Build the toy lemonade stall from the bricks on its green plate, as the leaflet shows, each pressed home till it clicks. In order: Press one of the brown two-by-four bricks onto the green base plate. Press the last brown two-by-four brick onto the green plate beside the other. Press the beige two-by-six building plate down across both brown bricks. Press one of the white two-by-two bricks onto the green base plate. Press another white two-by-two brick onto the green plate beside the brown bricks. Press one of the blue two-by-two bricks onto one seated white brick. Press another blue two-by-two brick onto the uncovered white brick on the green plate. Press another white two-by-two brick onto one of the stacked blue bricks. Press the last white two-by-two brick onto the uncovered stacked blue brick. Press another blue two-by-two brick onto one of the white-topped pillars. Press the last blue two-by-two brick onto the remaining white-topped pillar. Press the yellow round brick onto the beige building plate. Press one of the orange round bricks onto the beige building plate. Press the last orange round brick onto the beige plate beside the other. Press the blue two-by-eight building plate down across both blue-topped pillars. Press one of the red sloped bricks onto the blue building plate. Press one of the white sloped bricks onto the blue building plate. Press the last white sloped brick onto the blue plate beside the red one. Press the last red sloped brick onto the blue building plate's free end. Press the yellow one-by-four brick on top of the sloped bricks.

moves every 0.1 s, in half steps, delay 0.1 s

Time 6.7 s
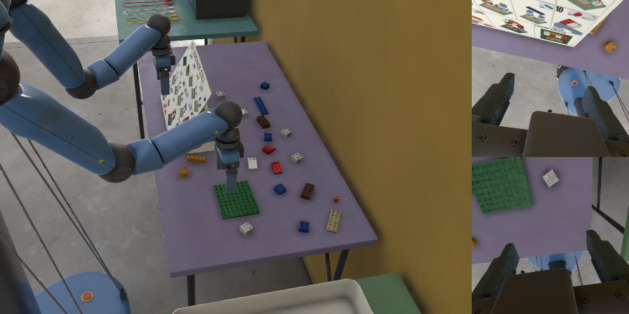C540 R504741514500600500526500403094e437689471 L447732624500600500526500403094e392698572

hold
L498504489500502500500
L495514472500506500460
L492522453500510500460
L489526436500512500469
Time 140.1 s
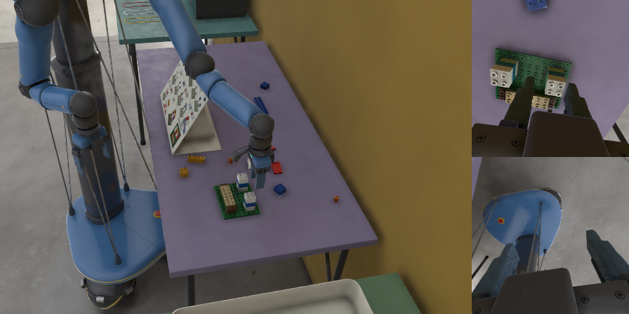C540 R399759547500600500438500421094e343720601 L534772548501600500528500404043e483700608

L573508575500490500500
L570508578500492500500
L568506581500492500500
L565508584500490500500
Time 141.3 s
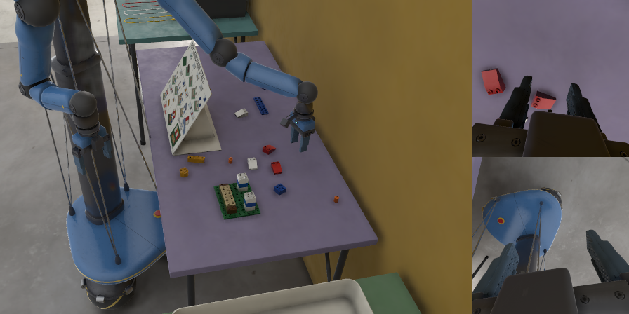C540 R399759547500600500438500421094e343720601 L573778606500600499547499412050e500702636

L523508602502492499500
L515508604500492500500
L510508604500492500500
L504506604500490500500
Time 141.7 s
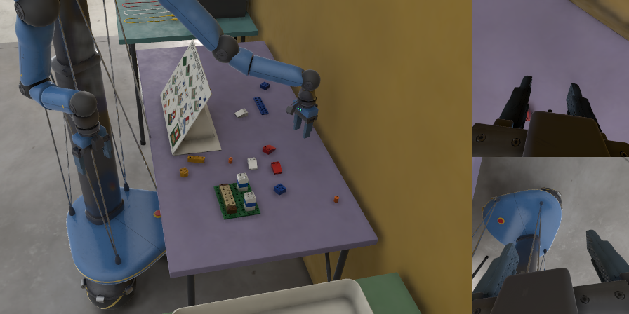C540 R399759547500600500438500421094e343720601 L577780630500600500553499415050e501704647

L500506605502490499500
L497508606502492499500
L494508605500492500500
L490508604500492500500
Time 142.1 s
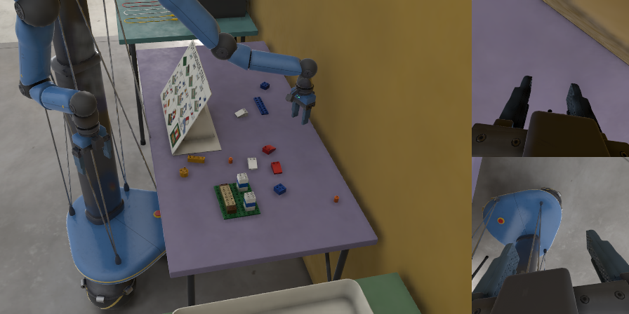C540 R399759547500600500438500421094e343720601 L577782653500600500558500419050e499707657

L488508605502492499500
L483508604502490499500
L481508603500490500500
L479508604500492500500
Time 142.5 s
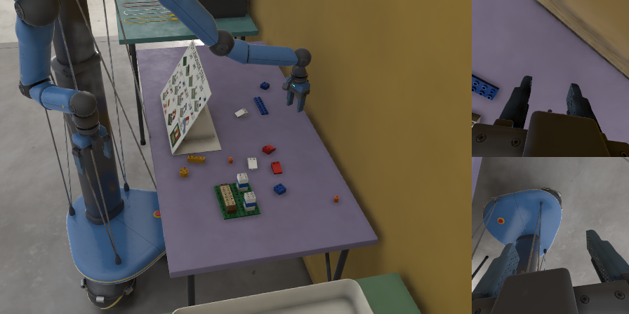C540 R399759547500600500438500421094e343720601 L574784677501600500564499423050e496708667

L478506602500492500500
L474508601501490502500
L472508602503490501500
L469506600502492499500
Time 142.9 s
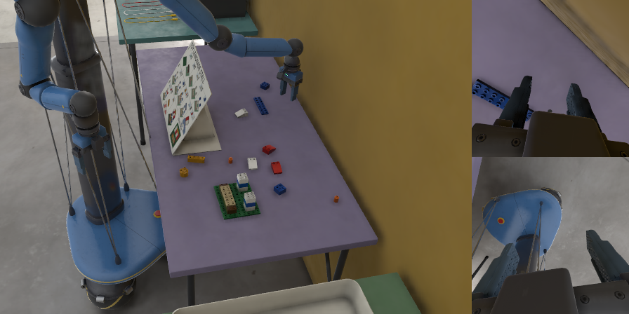C540 R399759547500600500438500421094e343720601 L568786703500600500570500428050e495707678

L465506600500492500500
L460506597500490500500
L455506588502492499500
L451508570502492499500
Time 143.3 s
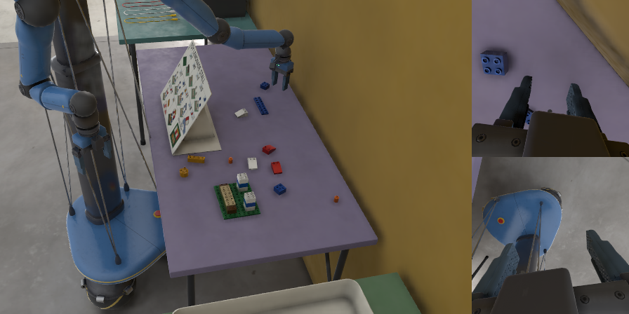C540 R399759547500600500438500421094e343720601 L561787722500600500574499433050e492706687

L451506551500492500500
L458502533
L468502517502498499500
L483502506
